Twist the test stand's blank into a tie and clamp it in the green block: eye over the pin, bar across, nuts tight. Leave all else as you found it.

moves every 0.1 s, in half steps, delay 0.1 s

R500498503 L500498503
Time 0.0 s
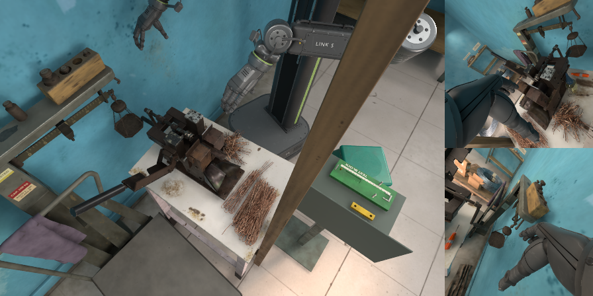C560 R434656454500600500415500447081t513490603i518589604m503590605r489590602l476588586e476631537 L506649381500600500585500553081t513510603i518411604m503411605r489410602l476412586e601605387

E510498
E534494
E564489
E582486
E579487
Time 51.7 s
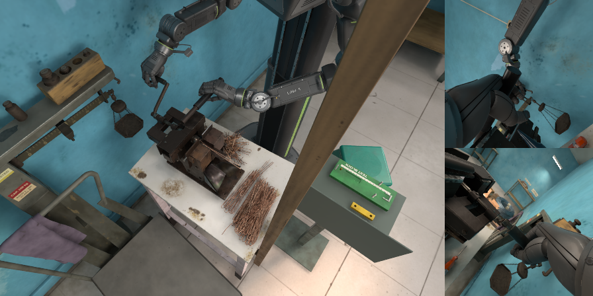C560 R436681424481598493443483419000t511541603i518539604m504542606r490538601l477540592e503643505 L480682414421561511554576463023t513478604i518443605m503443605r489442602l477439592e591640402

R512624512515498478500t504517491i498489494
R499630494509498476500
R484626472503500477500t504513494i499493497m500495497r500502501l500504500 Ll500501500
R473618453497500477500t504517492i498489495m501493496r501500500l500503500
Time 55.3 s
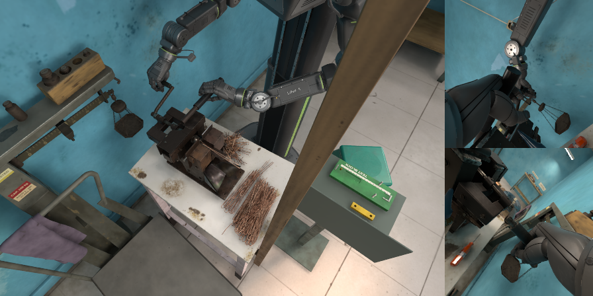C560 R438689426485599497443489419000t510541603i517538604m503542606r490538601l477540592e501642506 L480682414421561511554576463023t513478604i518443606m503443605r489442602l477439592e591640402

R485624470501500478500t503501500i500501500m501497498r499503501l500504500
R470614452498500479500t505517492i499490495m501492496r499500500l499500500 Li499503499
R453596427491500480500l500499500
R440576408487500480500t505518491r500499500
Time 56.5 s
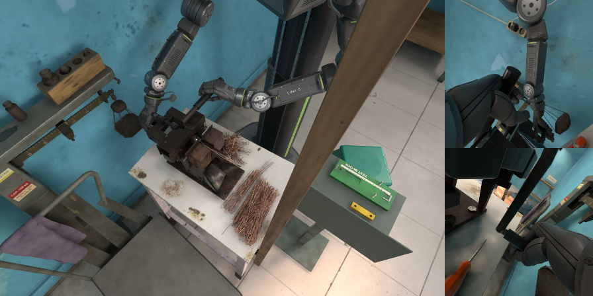C560 R425724404509598485443493418000t510538603i519537604m502542606r490540602l477540592e473643478 L480682414421561511554576463023t513478604i518443605m503443605r489442602l477437592e591639402

hold
Ri501502501 Li500503500
Rm500499500r500499500 L500504496501500502500t500496500i500501500m500505500r500505500l500498500
L500494496506500499500e503500486
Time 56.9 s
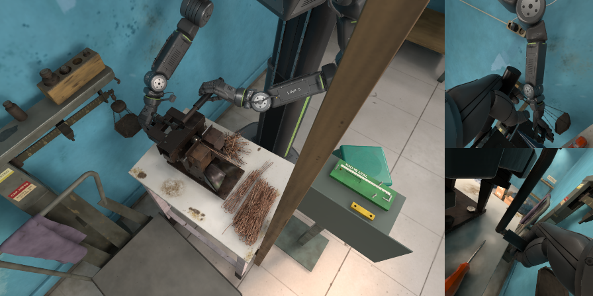C560 R425724404509598485443493418000t510538602i520537604m502542606r489539602l477540592e473643478 L480682414421561511554576463022t513478604i518442606m503444605r489443602l477437592e591639402

L499482494510500498500t500496500m500505500r500505500e508500468
L497470493515500495500t500496500m500505500r500505500l500498499e510500458
L496458491520500496500t500496500m500505500r500505500e510498457
Rt501505498i500498499m501497498r500499499 L495450493524500496500t500496500m500505500r500505500e509498459
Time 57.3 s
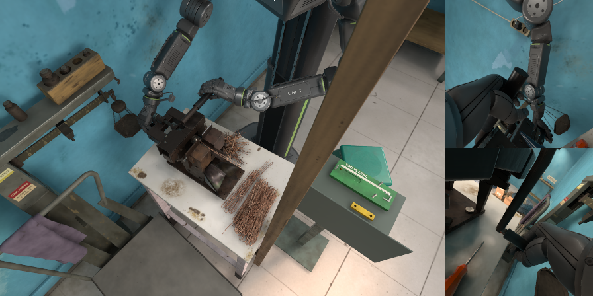C560 R424723403509598485443493418000t510539602i520538604m502542606r490538602l477540592e473643478 L479678413423562515556577469013t513473604i518443606m503451605r489450602l477434592e593640396

Rt503516493i498493497m501494497r501498499 L494440492530500498500t499496500m500505500r500505500l500499500e505496456
Rt504525486i497488494m502491495r501497498 L488428488539500499500t499500500m500505500r500505500
Rt504524487 L484412483543498499500t499491498i500503500m500500499r500501500l500501500
Rt503519489i496488493 L483414477546498495500t501482494i500507498m500501498
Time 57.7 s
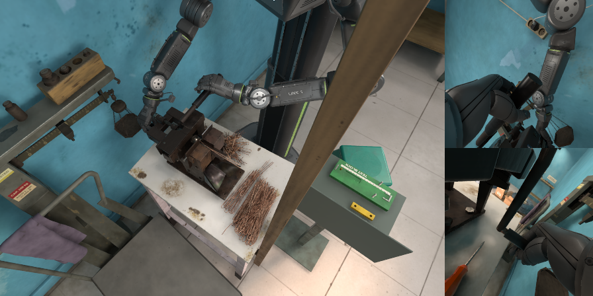C560 R425723403509598485443493418000t510546600i517538604m502540605r490535600l477540592e473643478 L477668411424559527557581485014t512476605i518444606m503456605r489455602l477433591e593639389

Rt502508496i500493497m501496498 L480418474547496497500t503473490i499512496m500503497r500499500l500502500
Rt501498501i503499500m500499500r500501501 L478422475546494502500t504469486i499514495m501506497l500503500
Rt500497501i502502501m500501500r500502501l500501500 L475428474547492503500t503477489
Rt500497501i500501501m500502500r500503501l500502500 L475432472546490506500t502487494i500506498r500501500l500502500
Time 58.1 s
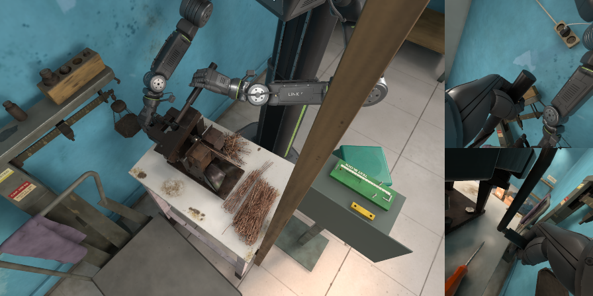C560 R424723403509598485443493418000t511544600i521538604m502541606r490536601l477540592e473643478 L473654407423550540557581509000t513458600i517452603m504458603r489454602l477436591e592639383

Rt500497500i500501500m500503499r500504500l500503500 L473434468546488506500t501495498i500503499m500502500l500502500
Rt500495501i500502501m500504500r500505500l500504500 L471436463546488506500t500504502i500499501m499500501r500502500
R510496498495500493500t500484503i500513500m500510500r499512501l499513501 L469438459545486504500t499509503i500496502m499498502
R525494493490500482500t500472504i499522500m500514501r499518502l499516500 L468442455544484505500t499507502i500496501
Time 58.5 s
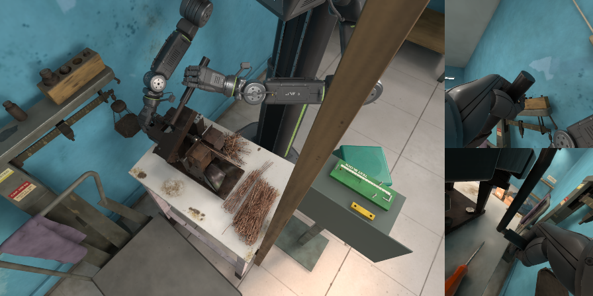C560 R425723403510598485443493418000t511541600i520540605m502545605r490542601l477546592e473642478 L468643401419536546553577534000t513464602i517450605m503458604r489456602l477438591e589641385

R540492491483498470500t501469503m501514500r499520502l500516500 L467444453543484503500t500499500i500500499m500499500l500501500
R545488489478496464500t501485502i498513500m501511500r500512500 L463446451545484502500t502483494i500508497m500504498
R541480489471496463500t501497501i498504501m501506500l501506500 L462448447545486502500t504473487i499514495m501507496l500502500
R529470487467496464500t501503501 L460452443545488502500i499511496
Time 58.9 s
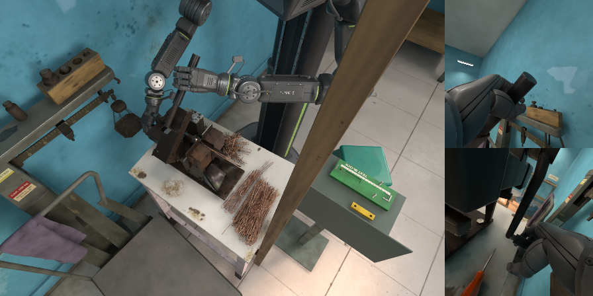C560 R432721401528593474443494418033t512515604i519561605m503560605r490560602l477562592e472642479 L462634393414522546548567557000t514459601i517453604m504459604r489456602l477439591e584643388

R520462487464496468500r500501500 L459454439545488502500t502485492i500508497m500504498r500501500l500502500
R518460486463496470500 L458456438546486502500t500495497i500505498m500502499
R519466483468496477500 L456460434546484502500t499503501i501500500m500500501r500501500
R523478483480498485500 L455464432545482502500t499509502i500497501m500498501
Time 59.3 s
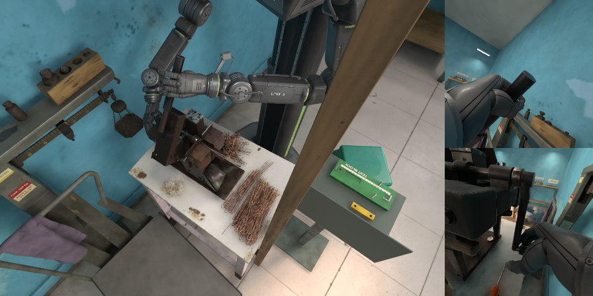C560 R436715398544579458443488419031t513518605i518561606m503561605r490561602l477563592e472642478 L454626382411509544542549576000t514459601i518452604m504460603r489457602l477441591e576645389

R521488484490500491500 L462472442536486502500t499507502m500498501
R518494490 L478484464522490501500e466506502
Lt499497499i500502499m500501500e488502488
Lt501485494i500509497m500504498l500501500
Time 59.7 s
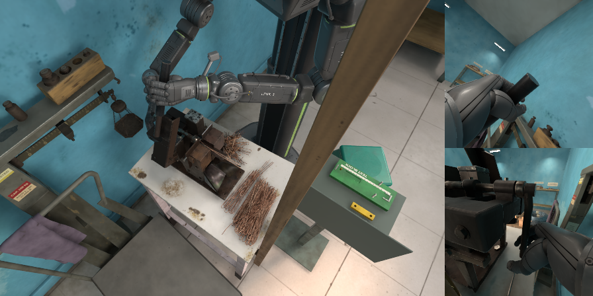C560 R438713396547576454443487419030t513518605i518561606m503561605r490561602l477563592e474643477 L449623375408502539537537586000t513466602i518449605m504458604r489458602l477441591e569647390

Lt503475487i499514494m500507496e503498477
Li499511496l500502500
Lt501489495i499506498m500503499l500501500e505496456
Rt500504500i500496500m500497500r500497500l500499500 L499496494504500498500t501500500i500501500m501500501e500496445
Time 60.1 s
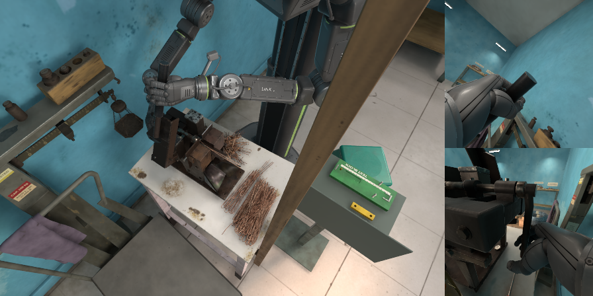C560 R438713396547576454443487419030t513518605i518561606m503561605r490561602l477563592e474643477 L449623375408502538536536586000t513456599i518452604m503461603r489458602l477443591e570646387

Rt500506500i500494500m500495500r500495500l500497500 L485492471515494500500t499509503i500498501m501498501r500501500e482496438
Rt500506500i500494500m500495500r500495500 L468486446529486501500t499509503i500498501m500498501
Rt500505500i500494500m500495500r500495500l500497500 L456486430537480499500
Rt500505500i500494500m500495500r500495500l500496500 L449488422540478498500
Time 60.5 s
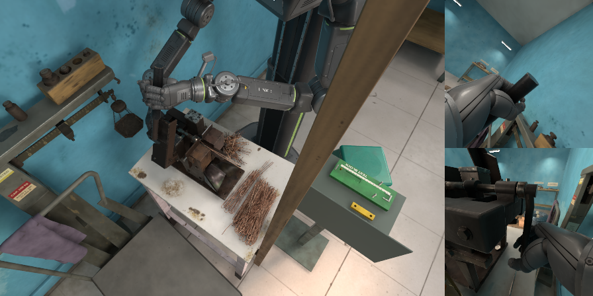C560 R438713396547576454443487419018t513524605i518554606m503555605r490555602l477560592e474643478 L445621368406497533531525592000t513464602i518450605m503459604r489459602l477443591e565646379

Rt500505500i500494500m500495500r500495500l500496500 L445494419540476498500t500496499i500503499m500501500e430496478
Rt500505500i500494500m500495500r500495500l500495500 L445500417540476498500t501483493i500509497m501505498r500499500l500501500
Rt500505500i500493500m500495500r500495500l500494500 L446506415540474498500t503475487i499514494m501507496
Rt500505500i500493500m500495500r500495500l500494500 L445514413540474496500t502479488
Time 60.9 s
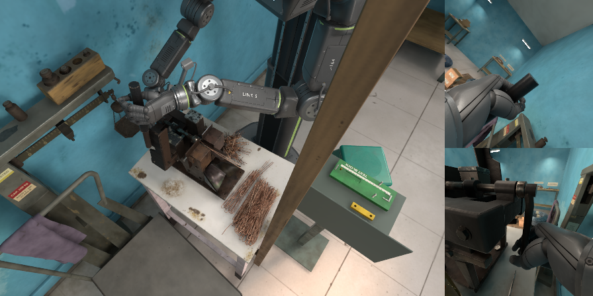C560 R438713396547576454443487419006t513530605i518547606m503549605r490549602l477554592e474643478 L435621353402492518518502598000t513458600i518453604m504460604r489458602l477443591e553645376

Rt500506500i500498499m500494500r500495500l500494499 L445520413540472496500t498507504i500497502m500499501l500505500e415490504
Rt500506500i499500499m500494500r500495500l500494499 L443528414539470494500i500496501e413484505
Rt500508497i499494498m501499499r500492500l500491500 L444536415538468492500t498507504l501500500
R501498502t502519491i499488495m501498497l500492500 L445544417535468489500t499500499i500505498m500501499r500501499l501500500
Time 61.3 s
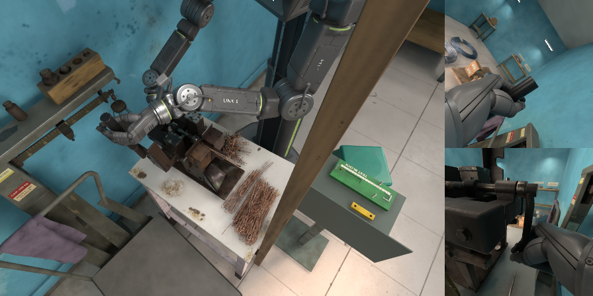C560 R438713395547576455443487419000t513533606i517543606m503543605r489543603l477546592e474643478 L425625337400492500502480598000t513461603i518449605m504459605r489457602l476446592e539643377

Rt503528484i498483492m501496496 L444554422535470485500t501488493i499512496m500504497r500503499l501501500e412466488
Rt503528484i498483492m500495497 L445562424534474483500t503478487i499517494m500508496r501504498l500501500e417458469
Rt503524486i497482491l500499500 L448572425535478480500t503478487i499516493l500501500e422452455
Rt504523487m500496498l501499500 L449580428537482480500t503480489l500502500e423446457
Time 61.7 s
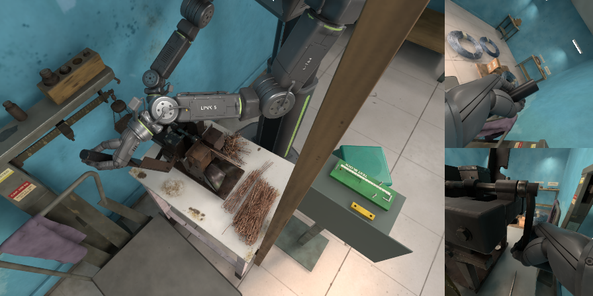C560 R439714395547576455443487419000t512538603i518542606m503541603r490538602l477541592e474643477 L416636322401502485485462591000t513457600i519453605m503464603r490460601l477445592e526637373

Ri498480490 L454586435539484479500t503482490i498516493m501503498e422438455
Ri498481490l501498499 L459588441536484478500e421428454
L467580453532486479500r500499500l501503500e425424458
L475570463527488482500t504482490i495512495r499500500e429422463
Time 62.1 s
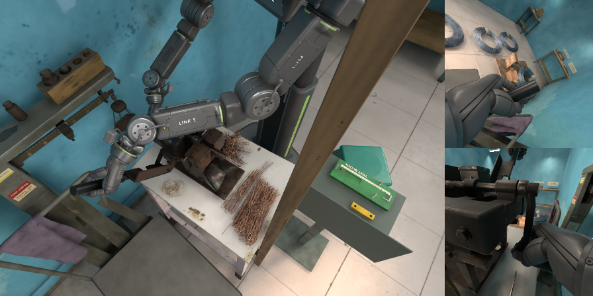C560 R439714395547576455443487419000t512538603i518541605m503541603r490538602l477540591e474643478 L408652311404518479473447580000t513456600i522457604m503465602r490461600l477446592e514627366

Ri498483491 L483554475520490487500e441428473
L490538482514492492500t503487493i496508496r500500501e446436482
L496520491509492496500t501496499i500503499m500501500r501500500l500501500e462452493
L498504496506494498500t501501500i502501499m500499500r500499500l501499500e475470498
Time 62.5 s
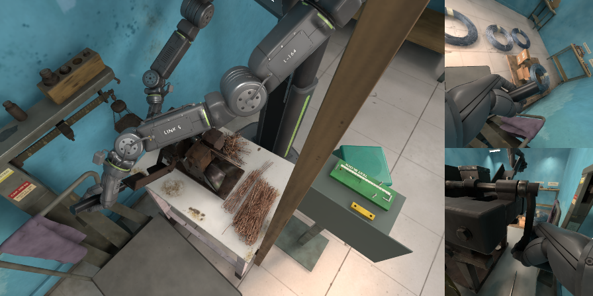C560 R439714395547576455443487419000t512538603i518541605m503541603r490539602l477540591e474643478 L406660307406526478467442575000t512457601i520455604m503465602r490461601l477446592e506617362

Lt501501500i502500499m500498500r500498500l501498500
Ri498482491l500499500 L501494502t500501500i501499499m499497500r500497500l500498500
Rt506523488 Lt500502500i501499499m499496500r500497500l500498500
Lt500511503i500493501m499489502r500494500l501496500
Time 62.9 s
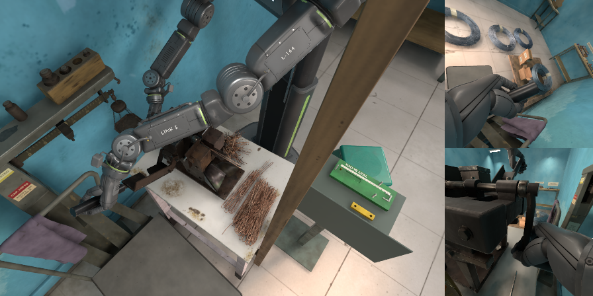C560 R439714395547576455443487419000t512538603i518542605m503541603r490538602l476540592e474643478 L406661307406527477465442574000t513458600i522454604m503464601r490458600l477443592e505616362

Lt500523503i498486501m499481503r499485501l500491500
Rl501498499 L502496506t500533503i497482502m499477504r500479502l499484500
Lt499527502i499481501m500479502r499478501l499479497
R496496506 Lt500520501i498481501m501481501r500485501l501479493
